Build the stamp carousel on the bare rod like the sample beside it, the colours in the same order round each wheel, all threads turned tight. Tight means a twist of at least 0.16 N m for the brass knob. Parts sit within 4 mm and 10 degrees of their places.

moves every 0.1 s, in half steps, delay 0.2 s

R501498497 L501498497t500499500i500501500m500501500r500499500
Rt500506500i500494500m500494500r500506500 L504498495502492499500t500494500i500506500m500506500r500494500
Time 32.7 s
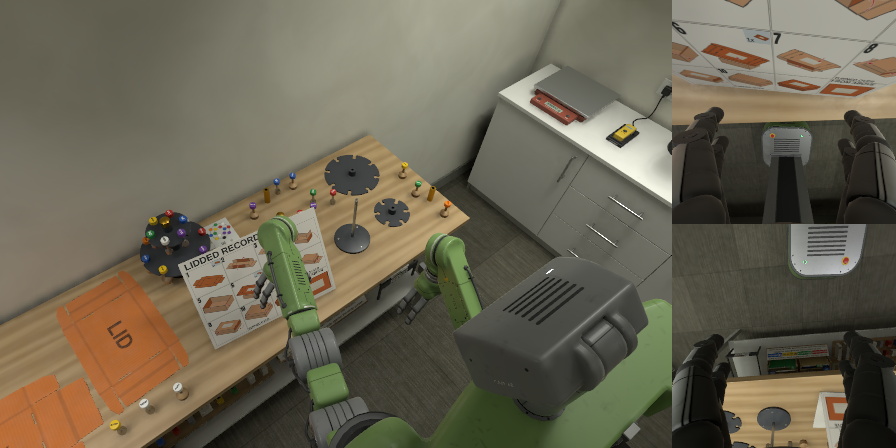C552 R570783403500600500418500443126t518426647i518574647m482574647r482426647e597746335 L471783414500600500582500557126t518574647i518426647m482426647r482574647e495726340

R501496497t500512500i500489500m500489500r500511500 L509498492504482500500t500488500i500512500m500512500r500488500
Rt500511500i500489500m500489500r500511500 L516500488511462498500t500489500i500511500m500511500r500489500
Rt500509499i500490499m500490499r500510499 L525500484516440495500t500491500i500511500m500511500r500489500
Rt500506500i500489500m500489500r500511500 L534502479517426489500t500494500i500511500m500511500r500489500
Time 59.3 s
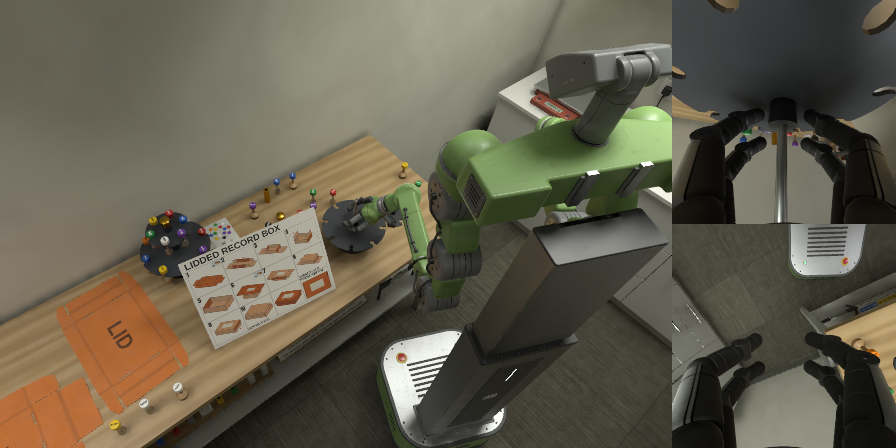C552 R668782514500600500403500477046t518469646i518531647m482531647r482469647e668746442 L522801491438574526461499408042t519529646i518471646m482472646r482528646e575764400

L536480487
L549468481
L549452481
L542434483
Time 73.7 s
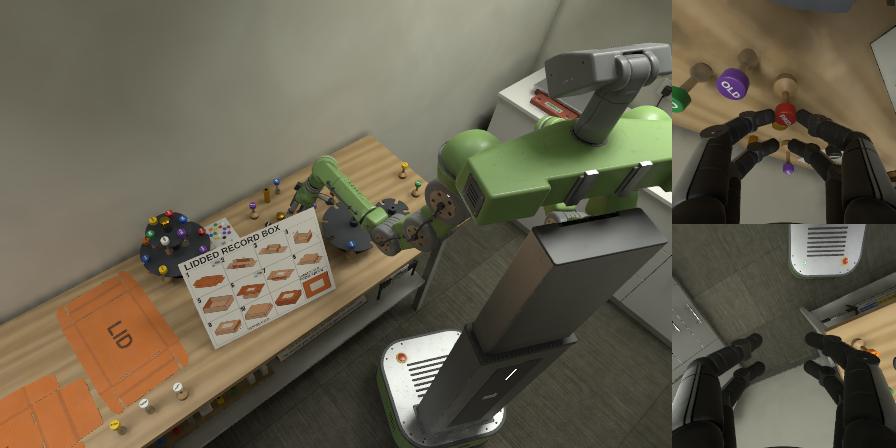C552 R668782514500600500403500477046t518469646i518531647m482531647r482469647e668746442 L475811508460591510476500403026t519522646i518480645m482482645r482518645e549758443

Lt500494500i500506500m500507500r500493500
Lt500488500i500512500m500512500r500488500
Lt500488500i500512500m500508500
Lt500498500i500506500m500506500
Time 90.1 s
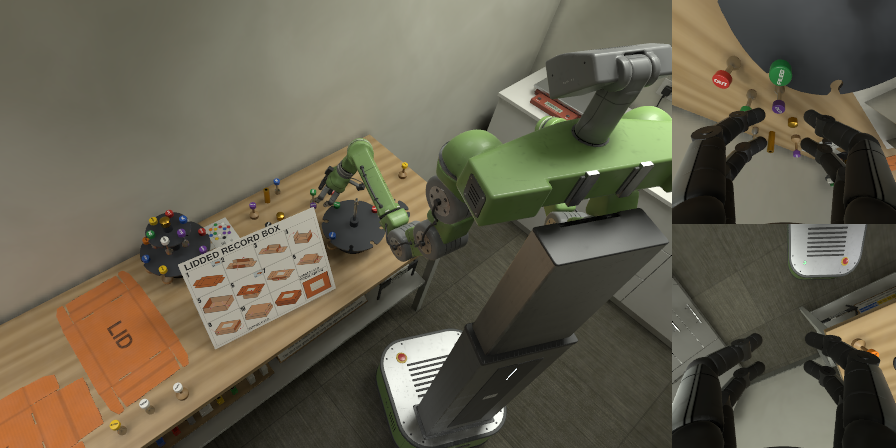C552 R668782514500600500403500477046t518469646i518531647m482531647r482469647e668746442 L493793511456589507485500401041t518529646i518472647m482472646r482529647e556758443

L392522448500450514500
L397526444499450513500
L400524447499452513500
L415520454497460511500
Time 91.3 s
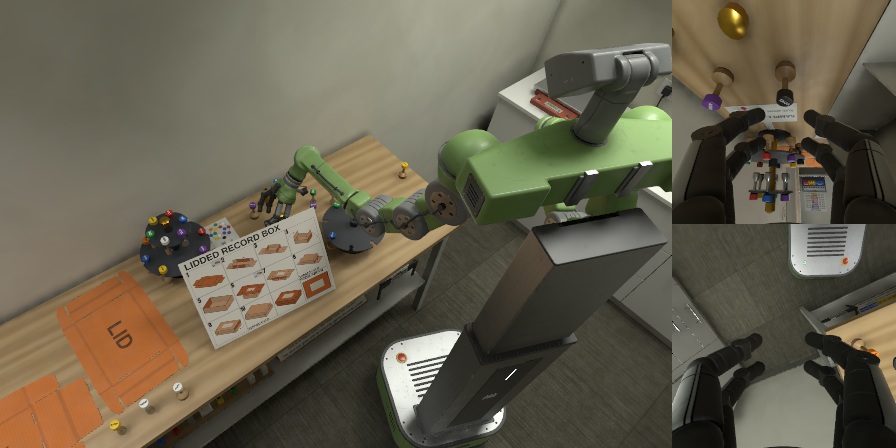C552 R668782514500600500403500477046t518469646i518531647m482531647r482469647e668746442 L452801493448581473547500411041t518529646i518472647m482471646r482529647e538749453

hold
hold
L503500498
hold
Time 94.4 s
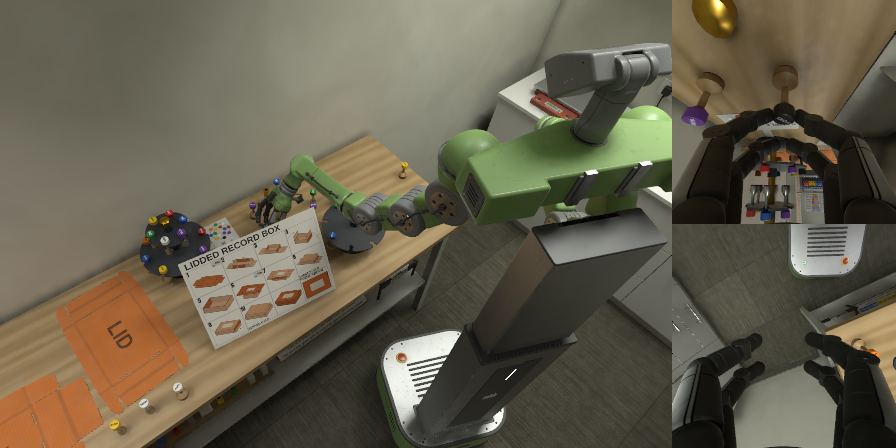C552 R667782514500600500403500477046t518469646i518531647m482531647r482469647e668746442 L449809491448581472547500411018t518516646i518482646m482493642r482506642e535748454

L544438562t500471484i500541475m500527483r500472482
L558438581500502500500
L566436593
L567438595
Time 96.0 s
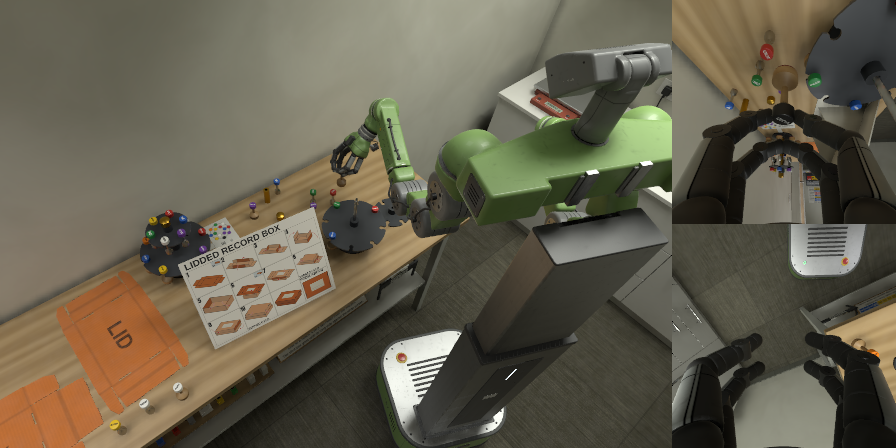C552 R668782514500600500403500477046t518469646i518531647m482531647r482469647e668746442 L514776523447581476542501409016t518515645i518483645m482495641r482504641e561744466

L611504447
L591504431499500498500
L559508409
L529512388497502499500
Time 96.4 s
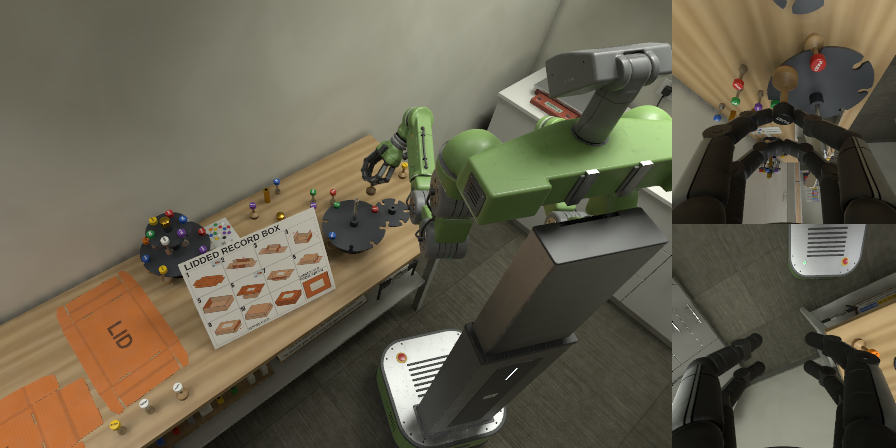C552 R668782514500600500403500477046t518469646i518531647m482531647r482469647e668746442 L539777514446581476542501409016t518515645i518483645m482495641r482504641e571742455

L508516374
L500518368
L498518365
Re500502500 L496520370498500501500e489484370
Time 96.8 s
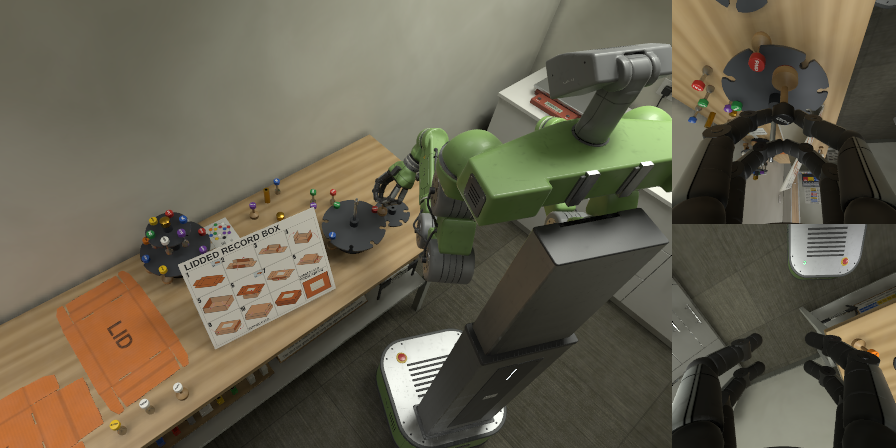C552 R668782514500600500403500477046t518469646i518531647m482531647r482469647e668746442 L545780487446581477540501408016t518515645i518483645m482495641r482504641e573740426

L495536387e491492388
L496554415498500501500
L490570457
L482570495
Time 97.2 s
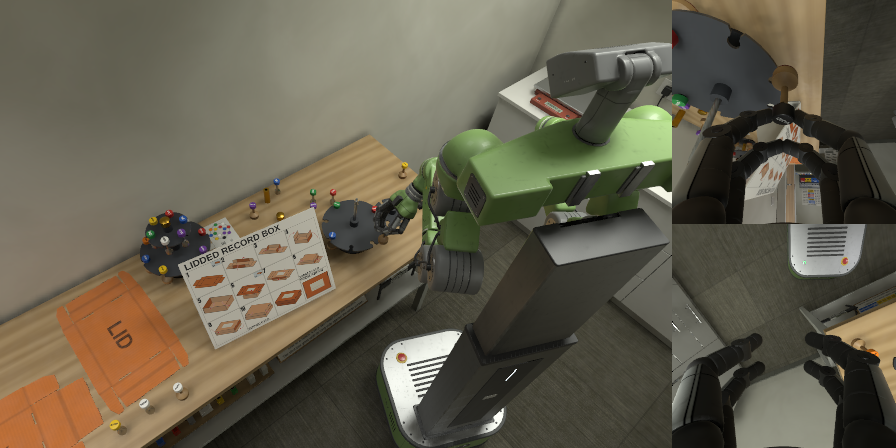C552 R668782514500600500403500477046t518469646i518531647m482531647r482469647e668746442 L544786466446581478539501408016t518515645i518483645m482495641r482504641e571739406

L482552513499500498500
L486528518t501472485i500542474m500528482
L492510510
L498502501
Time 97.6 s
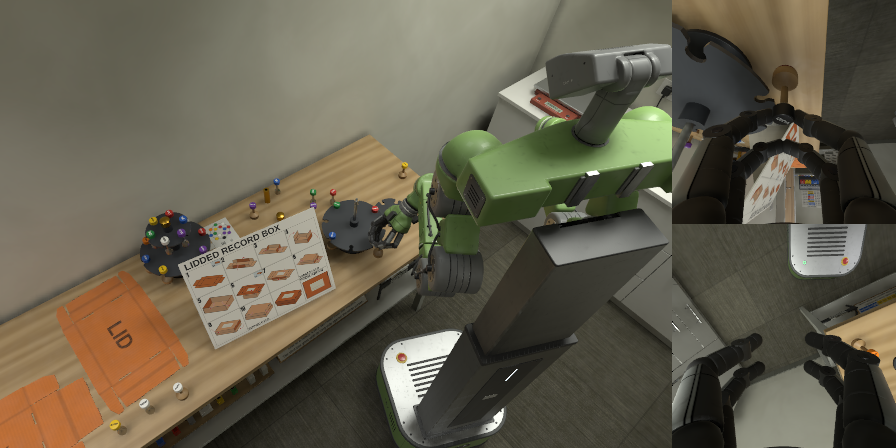C552 R668782514500600500403500477046t518469646i518531647m482531647r482469647e668746442 L541798465446581477539500408016t518515645i518483645m482495641r482504641e571748402

hold
hold
hold
hold
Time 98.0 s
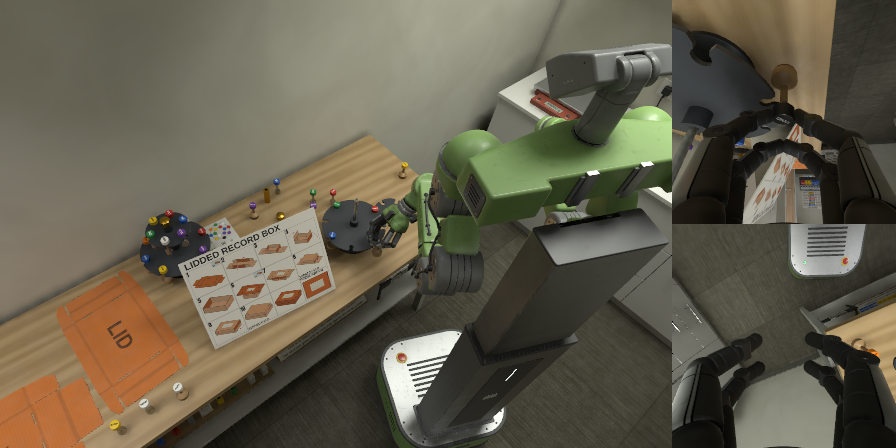C552 R668782514500600500403500477046t518469646i518531647m482531647r482469647e668746442 L541799466446581477539500408016t519515645i518483645m482495641r482504642e572749403

L499500498
hold
L499500498
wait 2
L492500505
L482500513
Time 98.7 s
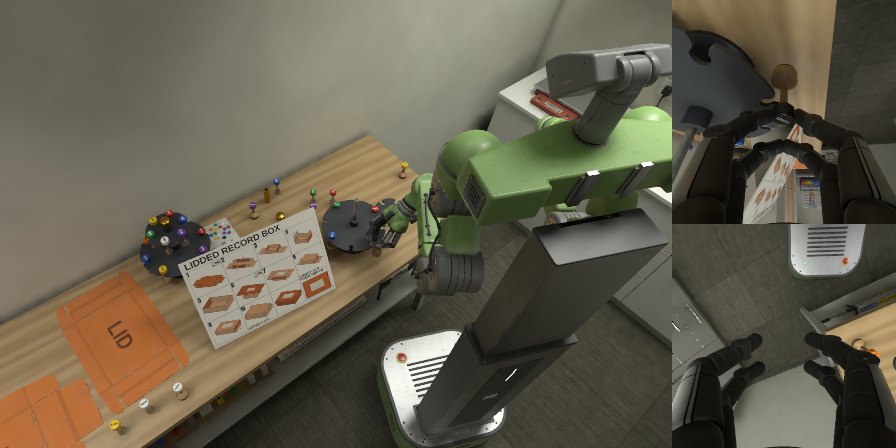C552 R668782514500600500403500477046t518469646i518531647m482531647r482469647e668746442 L540799466446581477539500408016t519515645i518483645m482495641r482504642e572749403

L480500517
L482502521
L489508512
L496510505
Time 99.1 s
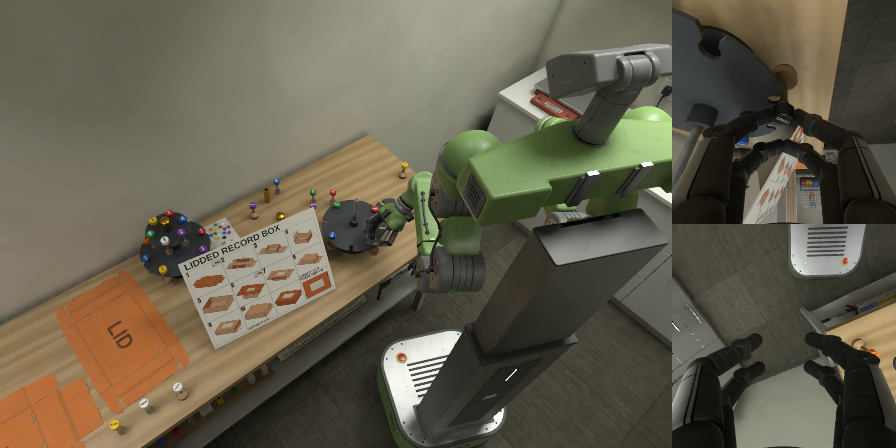C552 R668782514500600500403500477046t518469646i518531647m482531647r482469647e668746442 L537799469446581477539500408016t519515645i518483645m482495641r482504642e572750407

L500506500t499472485i501542474
Li501542474
L501500497i501542474
Li501542474
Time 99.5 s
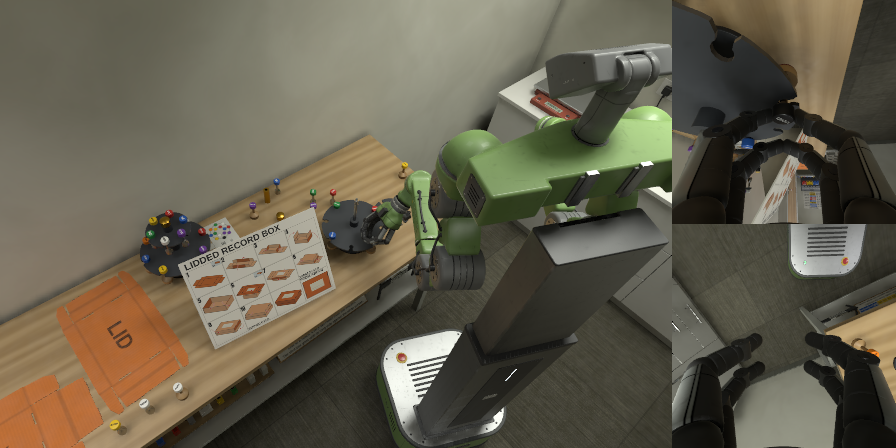C552 R668782514500600500403500477046t518469646i518531647m482531647r482469647e668746442 L536801470446581477539500408016t519515645i518483645m482495641r482504642e572751408

Lt500478490i501533482m500522487r500478487
L501500497t500492497i500513495m500508496r500492496
L501502497t500501500i500500501m500499500r500501500
Li500499500
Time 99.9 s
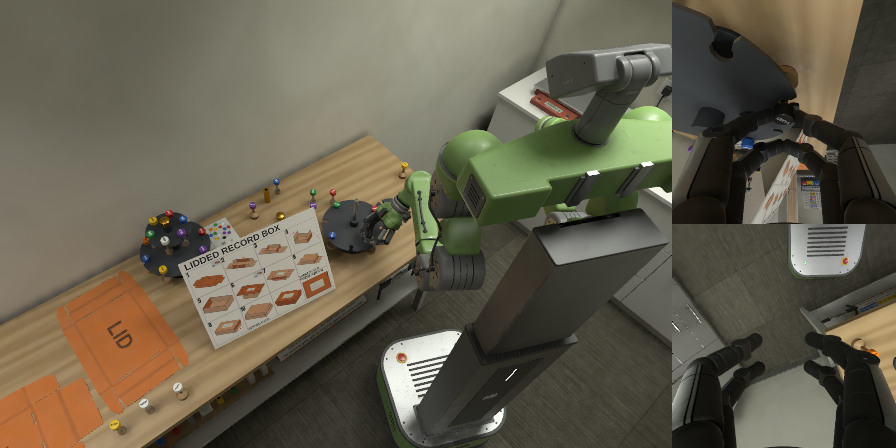C552 R668782514500600500403500477046t518469646i518531647m482531647r482469647e668746442 L536801470446581477539500408017t518515646i518483646m482495642r482505642e572751408

Lt500501500i500499500m500499500r500501500
Lt500501500i500499500m500499500r500501500
Lt500505500i500495500m500492501r500508501
Lt501510500i500490500m500486503r500515503
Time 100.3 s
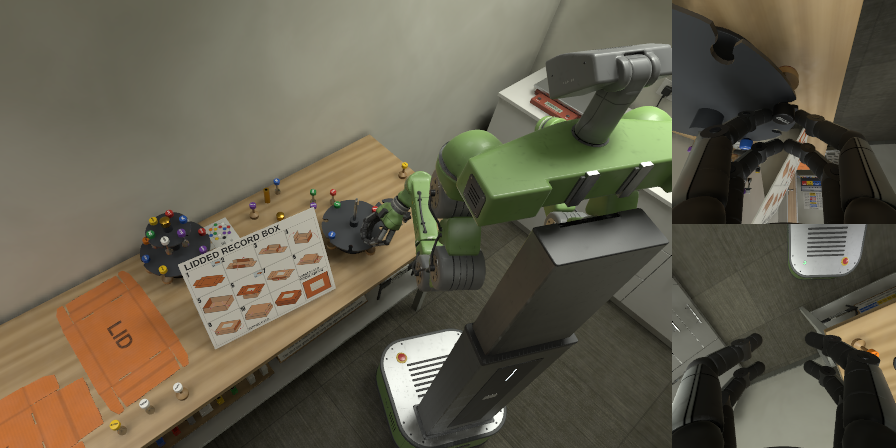C552 R668782514500600500403500477046t518469646i518531647m482531647r482469647e668746442 L536801470446581477539500408022t518518646i518480646m482492642r482507643e572751407

Lt501508500i500493500m500485503r500516503
L503494501t500502500i500498500m500490503r500510502
L506486501t500502500i500498500m500491502r500509501
L518478510501506497500r500506501
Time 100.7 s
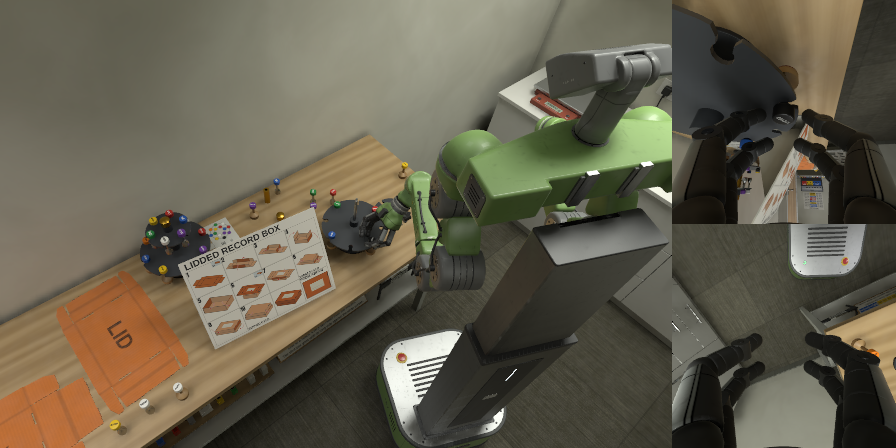C552 R668782514500600500403500477046t518469646i518531647m482531647r482469647e668746442 L536801470446581477539500408038t518527646i518472646m482477645r482523645e572751408

L537474524503516493500
L561480540504528488500t500501500m500498500e494490506
L580492556504540481500e496494512
L594504566504548476500e497502521
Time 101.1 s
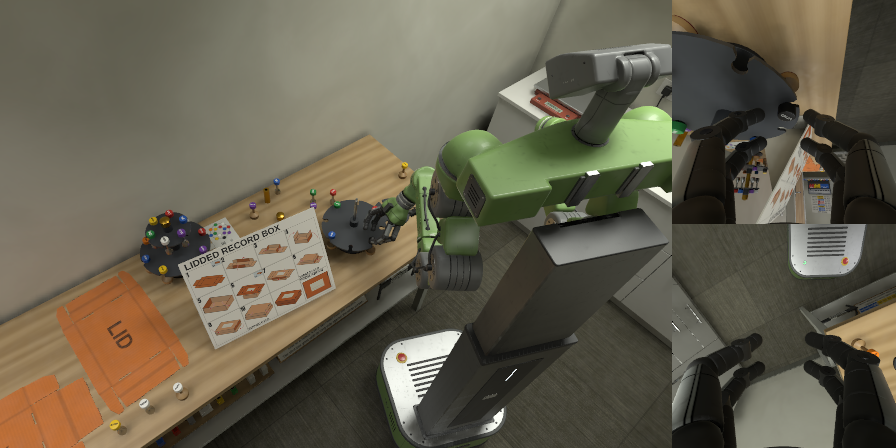C552 R668782514500600500403500477046t518469646i518531647m482531647r482469647e668746442 L542797474447583483532500405041t518528646i518471647m482472647r482528646e572750408

L598508573503552475500
L599510575502554473500
L600510577499554472500
L600510577496554472500
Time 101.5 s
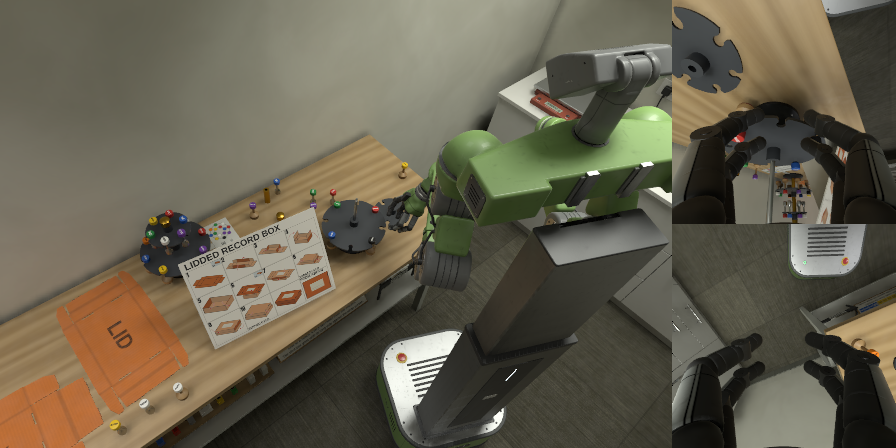C552 R668782514500600500403500477046t518469646i518531647m482531647r482469647e668746442 L562798489458591501498500400042t518529646i518471647m482471647r482528646e571750413

L600510577495554473500
L600510577490554473500
L600510577488554474500
L597508576488552477500
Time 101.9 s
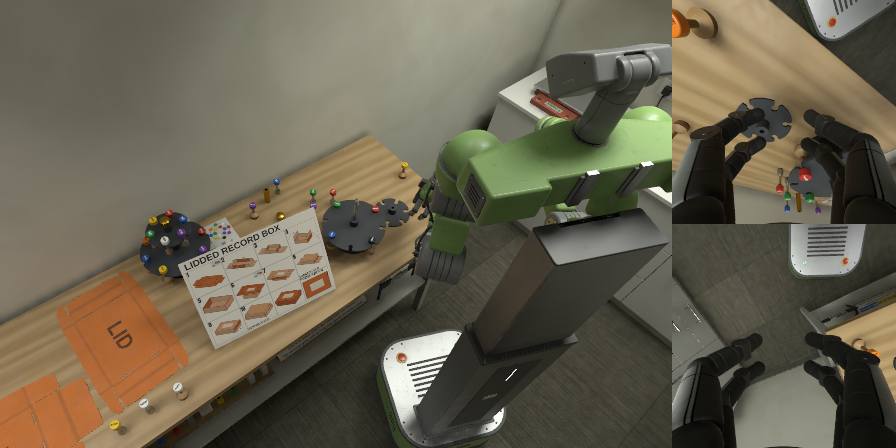C552 R668782514500600500403500477046t518469646i518531647m482531647r482469647e668746442 L586801507481598509456499410042t518529646i518471647m482471647r482528646e576751429

L592508572486550478500
L578506560488542481500
L554504541491530486500
L529502524496516493500
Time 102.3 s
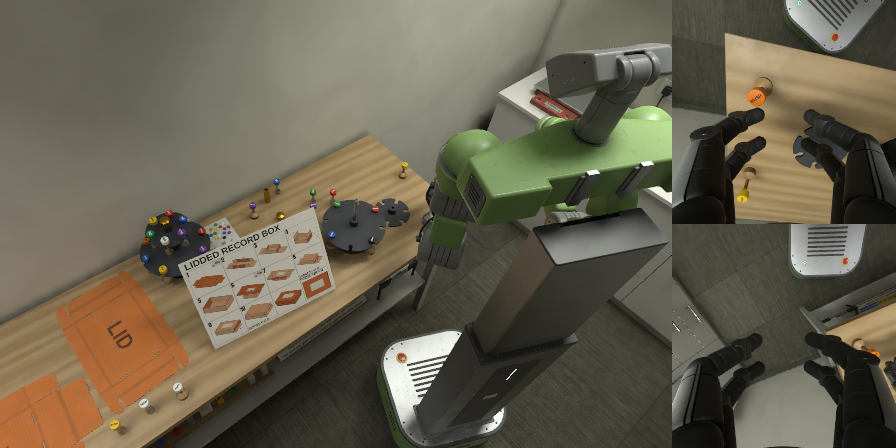C552 R668782514500600500403500477046t518469646i518531647m482531647r482469647e668746442 L606803522497600502428499431042t518529646i518471647m482471647r482528646e583747448

L510500508500506496500
L502498499501502497500e499494503
Le499494498
hold
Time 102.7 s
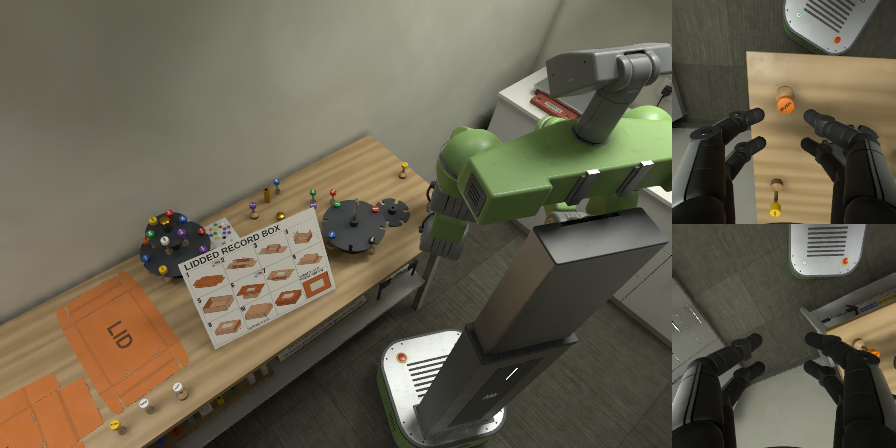C552 R668782514500600500403500477046t518469646i518531647m482531647r482469647e668746442 L610803525500600500423500437042t518529646i518471647m482471647r482528646e585746452

L497500499
L497510499t500499500i500501500
L496530498t500492498i500512497m500512497r500488497
L496544498t500499500i500502500m500502500r500498500
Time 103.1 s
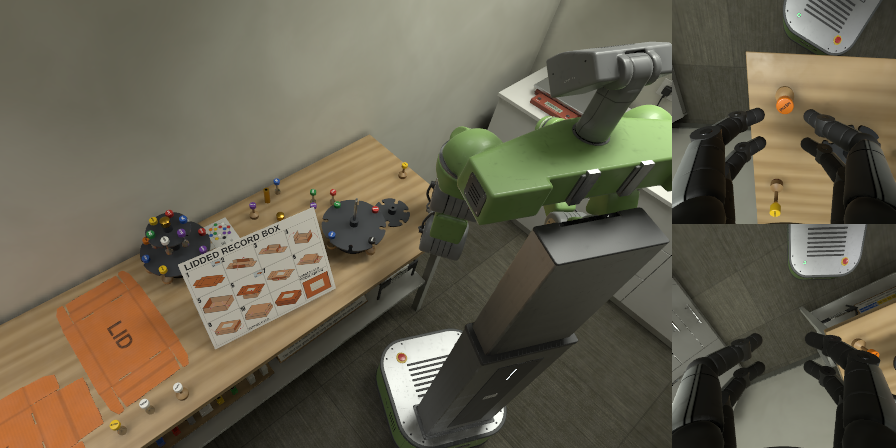C552 R668782514500600500403500477046t518469646i518531647m482531647r482469647e668746442 L610803525500600500422500437042t518529646i518471647m482471647r482528646e585745452

L496542498t500496500i500507499m500507499r500493499
L498528497t500486496i500519494m500519494r500481494
L499512498t500498500i500503500m500503500r500497500
Lt500505501i500492502m500492502r500508502
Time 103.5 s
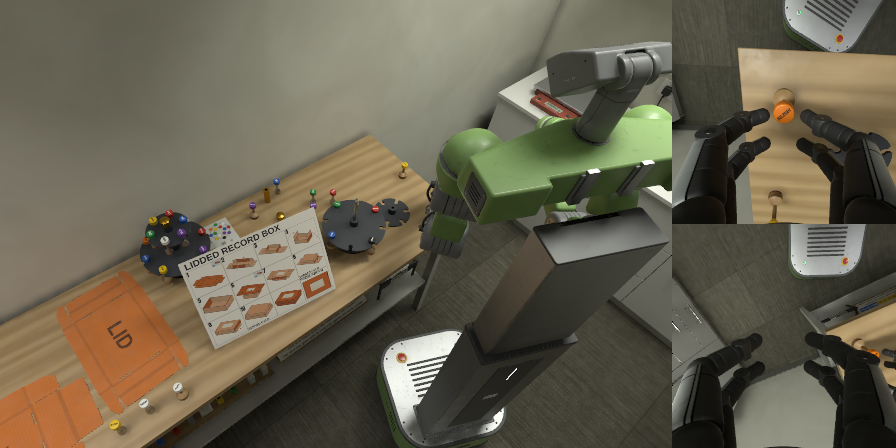C552 R668782514500600500403500477046t518469646i518531647m482531647r482469647e668746442 L609812525500600500422500437029t518523646i518478645m482479645r482521645e584747452

Lt500507503i500490503r500513504
Lt500504502i500494502
hold
Lt500499500
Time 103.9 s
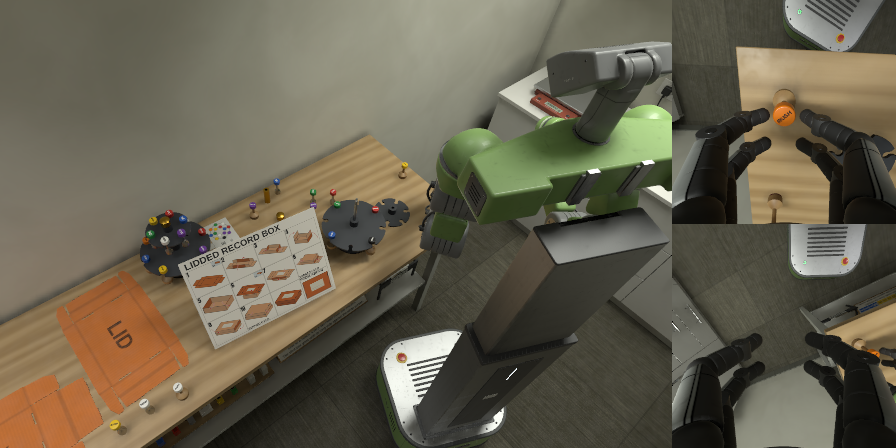C552 R668782514500600500403500477046t518469646i518531647m482531647r482469647e668746442 L609813525500600500422500437034t518525647i518475647m482477646r482523646e584748452

Lt500499499i500501499
L498498497
hold
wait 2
Lt500495500i500505500m500505500r500494500
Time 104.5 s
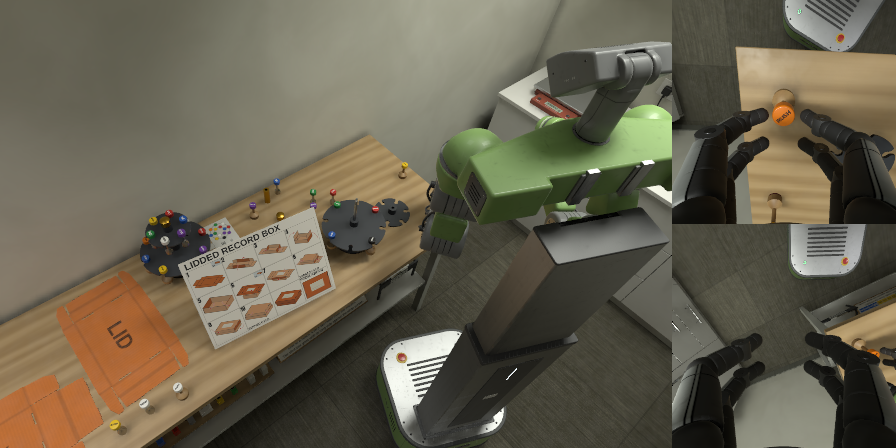C552 R668782514500600500403500477046t518469646i518531647m482531647r482469647e668746442 L609813525500600500422500437034t518525646i518475646m482475646r482525647e584748452

Lt500489500i500510500m500510500r500488500
Lt500489500i500511500m500511500r500488500
L499496498t500497499i500505499m500505499r500494498
L499488498t500487494i500520491m500518492r500482491
L494478499t500476487i500535480m500530482r500469481
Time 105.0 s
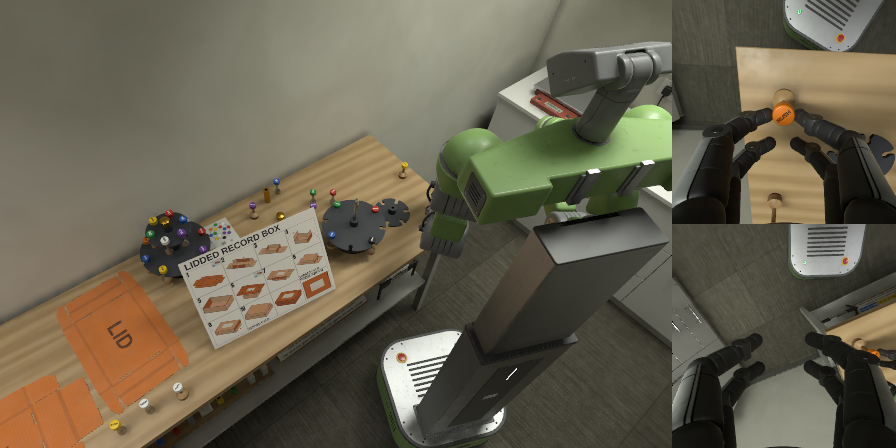C552 R668782514500600500403500477046t518469646i518531647m482531647r482469647e668746442 L609812525500600500422500437020t518517647i518481647m482485646r482513646e584748452

L477460498t500471484i500540475m500533479r500468478
L455446495m500527482r500474482
L426438495t500470484i500541475m500528482r500472482
L401438493t500471484
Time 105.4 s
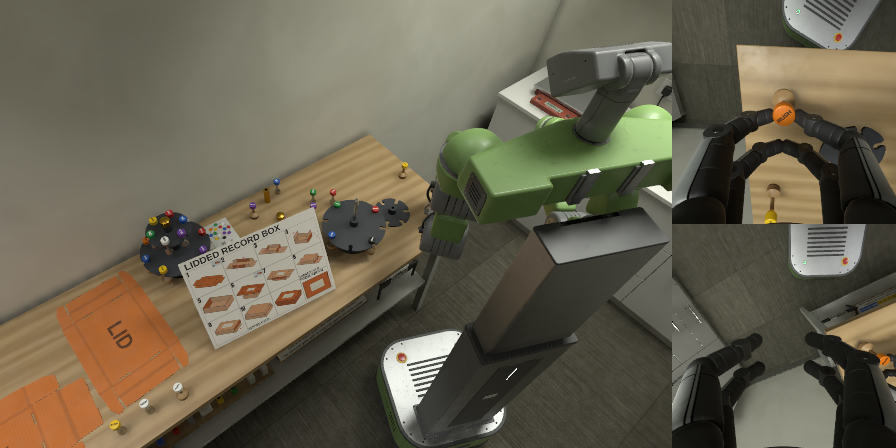C552 R668782514500600500403500477046t518469646i518531647m482531647r482469647e668746442 L606807525500600500422500437016t518516645i518483645m482494641r482504641e583747451

L387436493
L383438493499500503500
L384438495
L385438494
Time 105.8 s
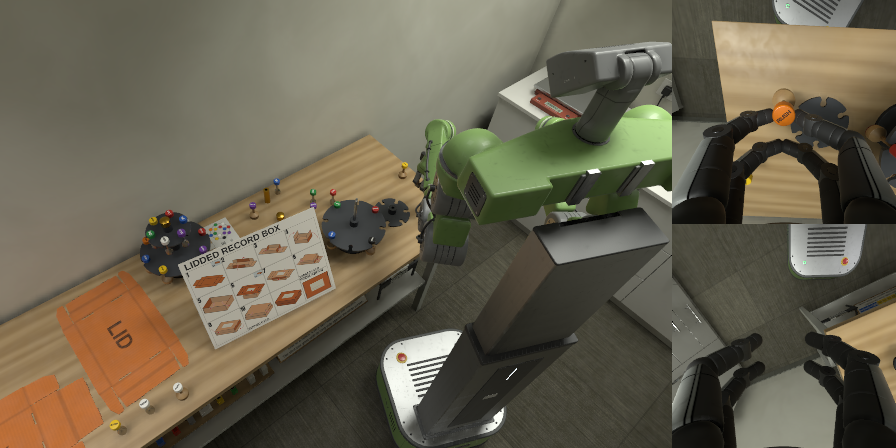C552 R668782514500600500403500477046t518469646i518531647m482531647r482469647e668746442 L583792524501600501422501437016t518515645i518483645m482494642r482503641e575743448

L384436495
L383438493
L384448488498502501500
L384462481
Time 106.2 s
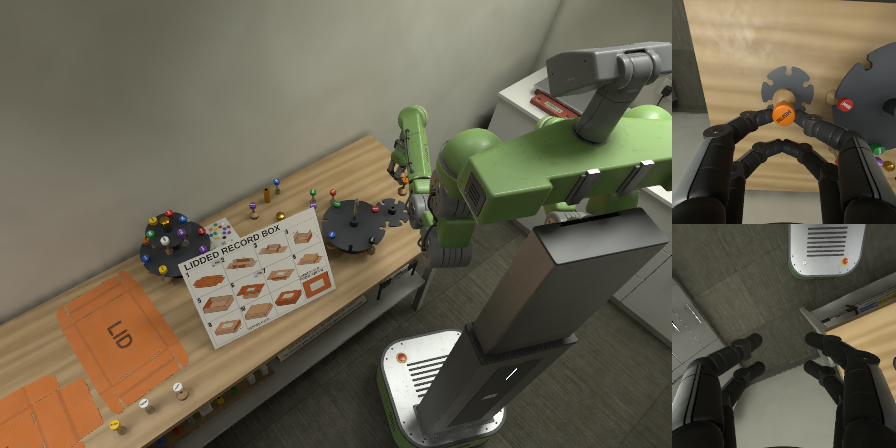C552 R668782514500600500403500477046t518469646i518531647m482531647r482469647e668746442 L562780524500600501422501437016t518515645i518483645m482494642r482503641e570738448

L383482472
L382502463
L383518453
L384524450
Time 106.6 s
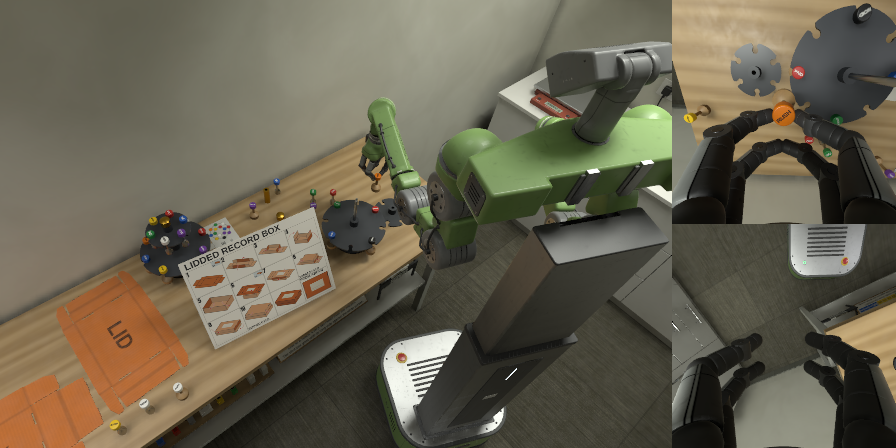C552 R668782514500600500403500477046t518469646i518531647m482531647r482469647e668746442 L537774519500600500422500438016t518515645i518483645m482494642r482503641e562732449

L384526450
L384526450
L384528450
L388530453
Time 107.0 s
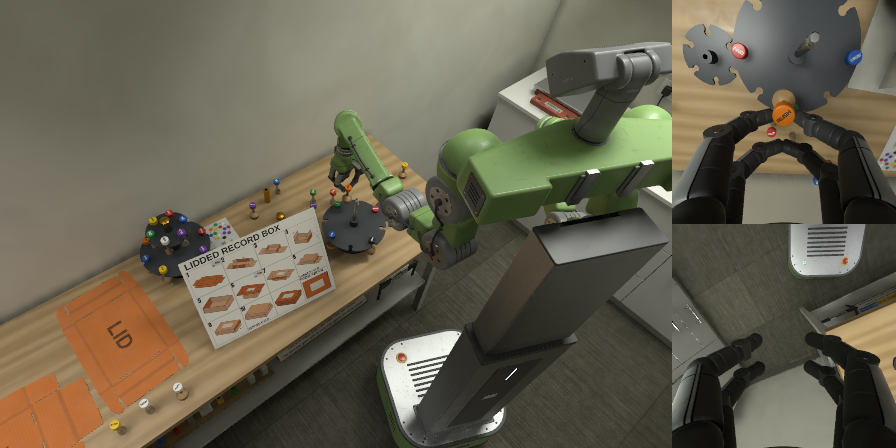C552 R668782514500600500403500477046t518469646i518531647m482531647r482469647e668746442 L512780509501600500422501438016t518515645i518483645m482494642r482503641e554734446

L405542458
L432558467
L473570479501502502500
L507570489
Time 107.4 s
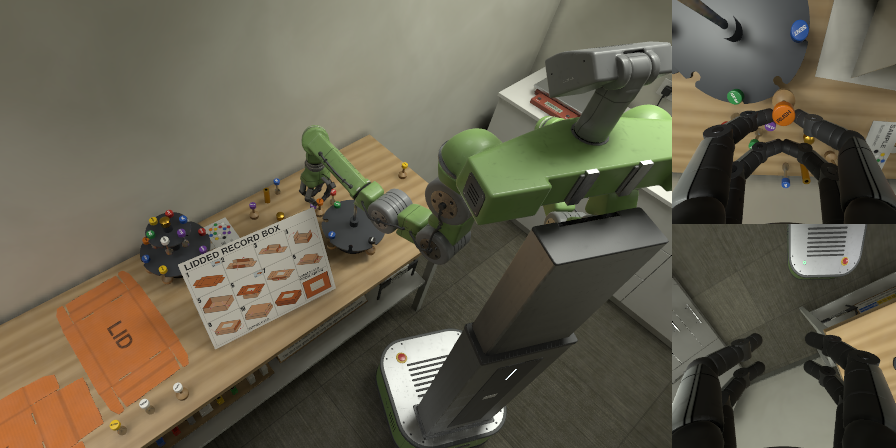C552 R667782514500600500403500477046t518469646i518531647m482531647r482469647e668746442 L490788500501600500422501438016t518515645i518483645m482494642r482503641e544735446

L526550493
L528526496
L518508498
Le507480496
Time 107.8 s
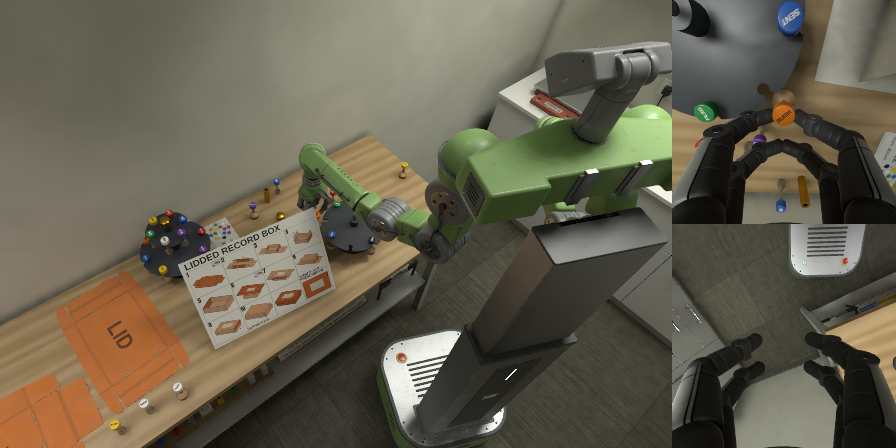C552 R667782514500600500403500477046t518469646i518531647m482531647r482469647e668746442 L491801498500600500421500438016t518515645i518483645m482494642r482503641e545742443

Le503478498
hold
hold
L513500499
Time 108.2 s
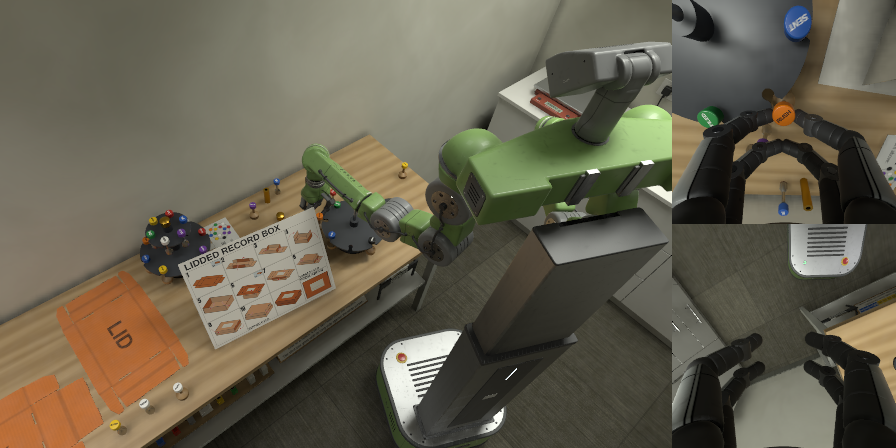C552 R667782514500600500403500477046t518469646i518531647m482531647r482469647e668746442 L492801498500600500421500438016t518515645i518483645m482494642r482503641e546740443

L526502500
L532502499
L528502496
L518508496
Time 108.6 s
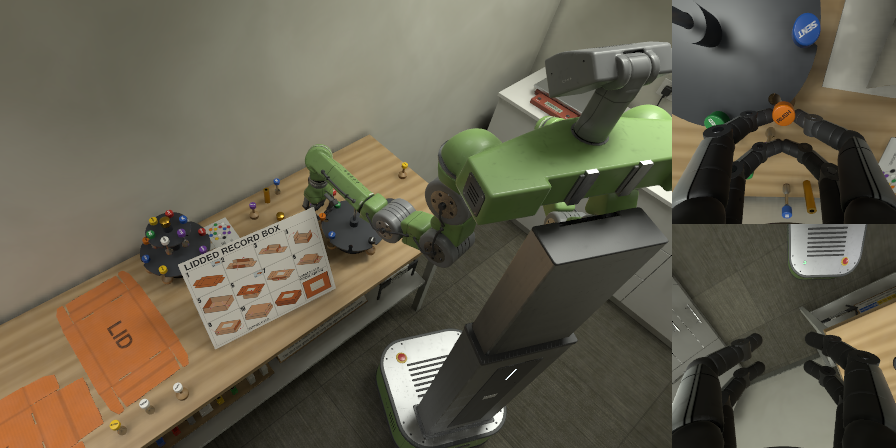C552 R667782514500600500403500477046t518469646i518531647m482531647r482469647e668746442 L495802498500600500421500438016t518515645i518483645m482494642r482503641e548741442

L508512497
hold
hold
hold
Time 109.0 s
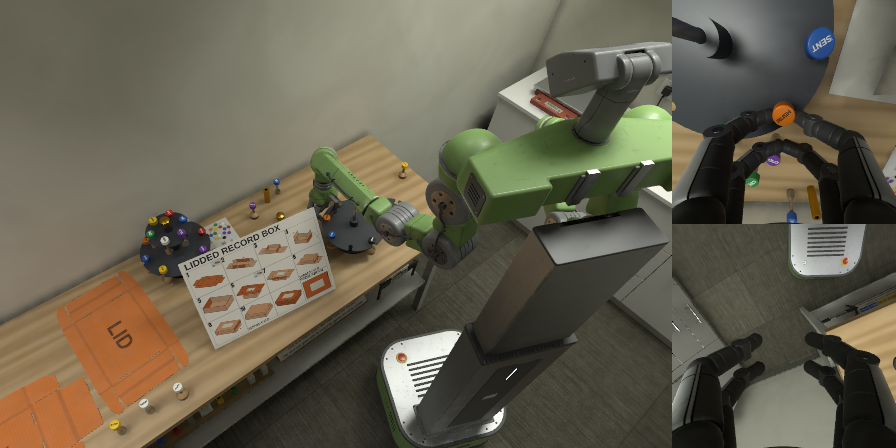C552 R668782514500600500403500477046t518469646i518531647m482531647r482469647e668746442 L498804498500600500421500438016t518515645i518483645m482494642r482503641e550742440

hold
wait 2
L503500498
hold
hold
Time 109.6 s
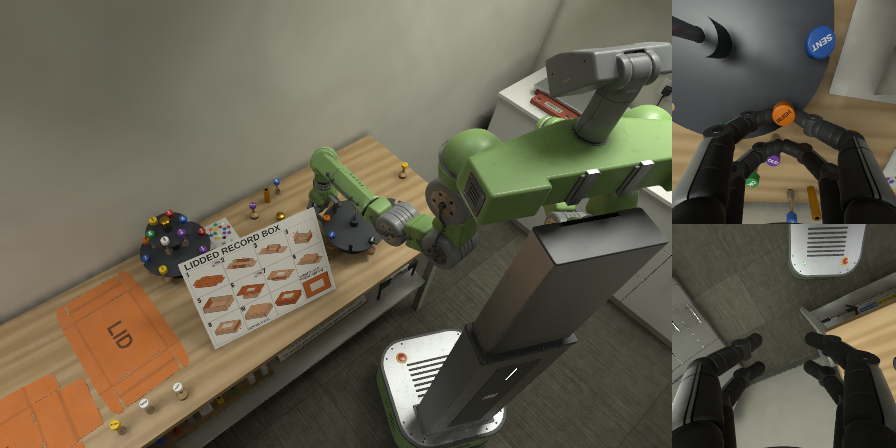C552 R668782514500600500403500477046t518469646i518531647m482531647r482469647e668746442 L498804498500600500421500438016t518515645i518483645m482494642r482503641e550742440

hold
hold
hold
hold
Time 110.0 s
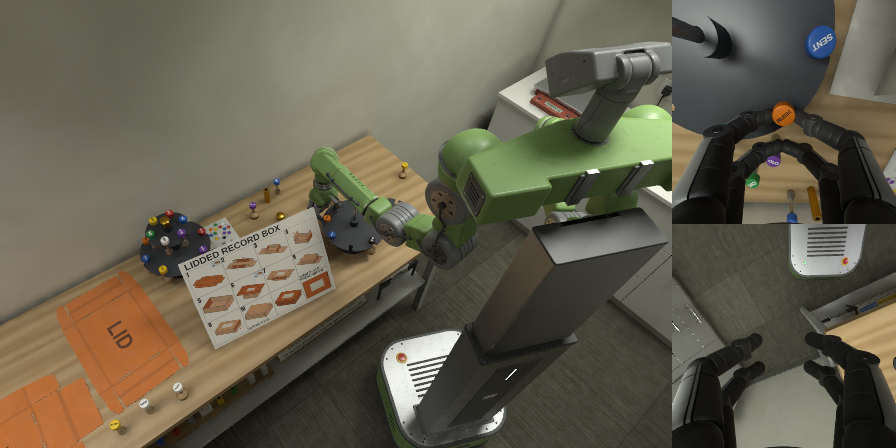C552 R667782514500600500403500477046t518469646i518531647m482531647r482469647e668746442 L498804498500600500421500438016t518515645i518483645m482494642r482503641e550742440

hold
L502498499
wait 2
Lt500476488i500535481m500524486r500477485
L502500499t500491497i500514495m500510496r500491496
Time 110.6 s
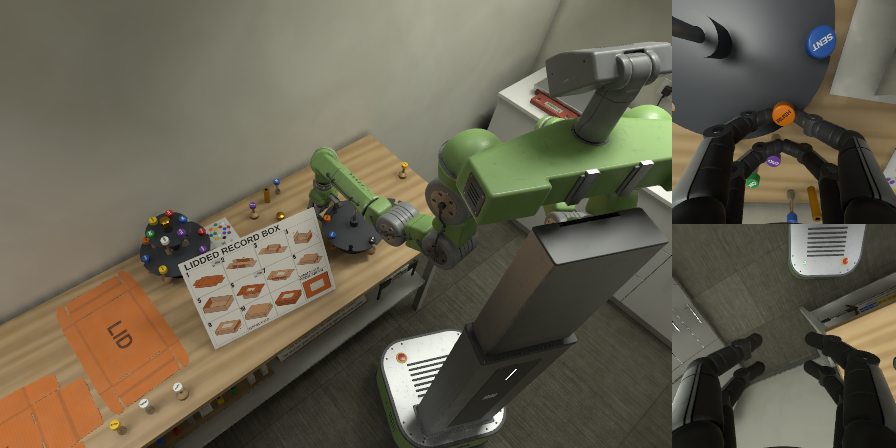C552 R667782514500600500403500477046t518469646i518531647m482531647r482469647e668746442 L499804498500600500421500438016t518515645i518483645m482494642r482503641e550742440

Lt500501500i500500501m500500501r500500501
Lt500501500i500499500m500499500r500501500
Lt500501499i500499499m500499499r500501499
Lt500501499i500498499m500499499r500501499
Lt500504500i500495500m500494500r500506500
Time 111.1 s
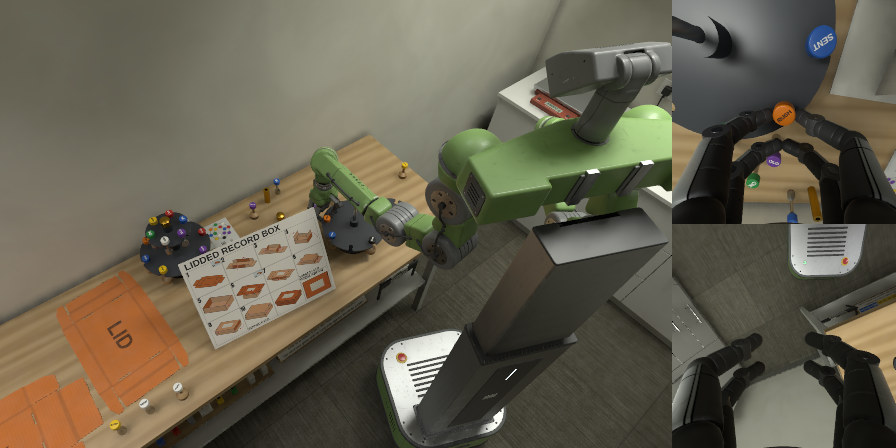C552 R667782514500600500403500477046t518469646i518531647m482531647r482469647e668746442 L499804498500600500421500438021t518518646i518481646m482491643r482505643e550743440

Lt500510501i500491501m500487503r500516503
L501494497t500506501i500495501m500489503r500514503
L499484498501500502500t500506501i500494501m500487503r500515503
L494468509502500503500i500497500r500510502
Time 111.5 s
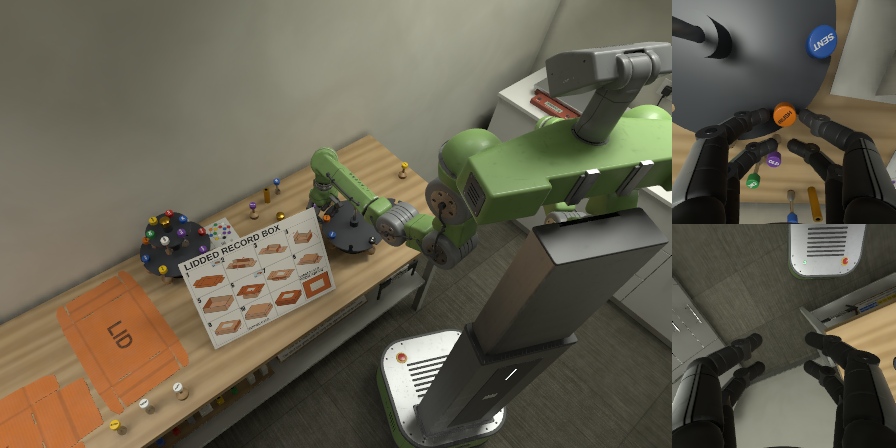C552 R667782514500600500403500477046t518469646i518531647m482531647r482469647e668746442 L499804498500600500421500438034t518525646i518475646m482483644r482515644e550743440

L484452524506498506500t500502500m500493501r500507501
L485446545510498508500e491478520
L504456566515498512500r500502500e503488519
L536472579518498514500e520504513
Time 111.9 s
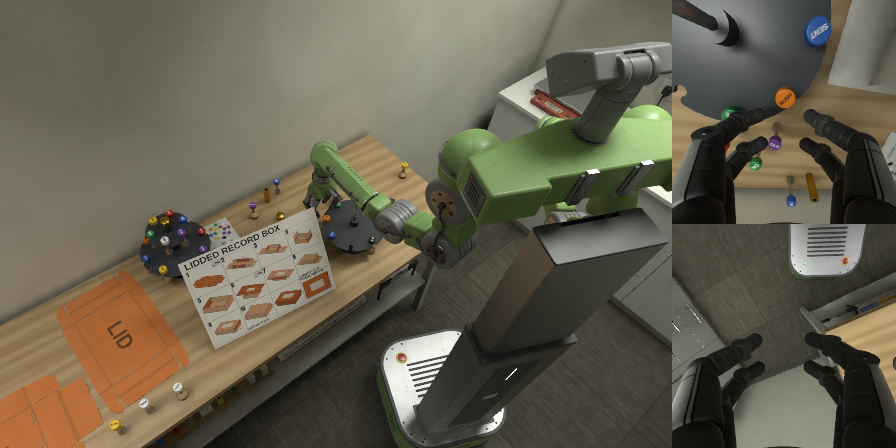C552 R667782514500600500403500477046t518469646i518531647m482531647r482469647e668746442 L496795503496600504422500438041t518529647i518472646m482472646r482528646e549740443

L572488580518498514500
L594494582520498516500
L603498582520498516500
L603498582521498515500
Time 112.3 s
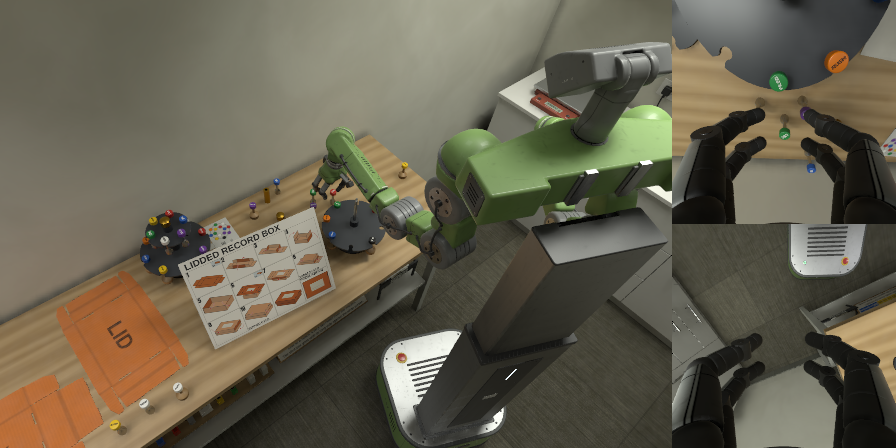C552 R667782514500600500403500477046t518469646i518531647m482531647r482469647e668746442 L505792519487598515423499437041t518529647i518471646m482472646r482528646e553741444

L603500582521498515500
L603502582520498516500
L604500583520498516500
L603502582521498515500
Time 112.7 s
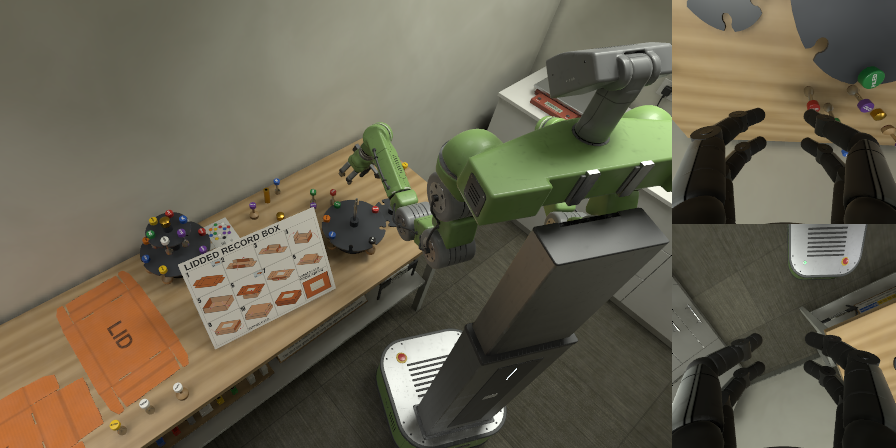C552 R668782514500600500403500477046t518469646i518531647m482531647r482469647e668746442 L527792537475593528424499435041t518529647i518471646m482472646r482529646e563745445

L606508575520498513500
L610514566520498516500
L615522555520498516500
L617530547520498516500
